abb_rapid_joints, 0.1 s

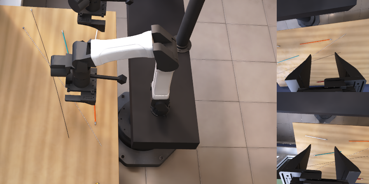R joints 47 26 77 79 90 50, 274 -17 156, -2 -2 -100, 5 100 -3, 75. L joints 0 5 104 72 88 -2, 309 296 157, -1 -4 -100, 2 100 -4, 75. Camera 362 1029 1487, -14 -48 -86, -99 4 13
T_ROB_R: MoveAbsJ [47.4,26.4,76.7,78.9,90.0,50.1], vmax, fine, tool0;
T_ROB_R: g_MoveTo 75.0;
T_ROB_L: MoveAbsJ [-0.4,4.9,103.8,71.6,87.8,-1.6], vmax, fine, tool0;
T_ROB_L: g_MoveTo 75.0;

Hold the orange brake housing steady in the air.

T_ROB_R: MoveAbsJ [47.4,26.6,76.6,78.8,89.8,49.8], vmax, fine, tool0;
T_ROB_R: g_MoveTo 68.5;
T_ROB_L: MoveAbsJ [-0.5,4.9,103.9,71.5,87.8,-2.0], vmax, fine, tool0;
T_ROB_L: g_MoveTo 66.4;
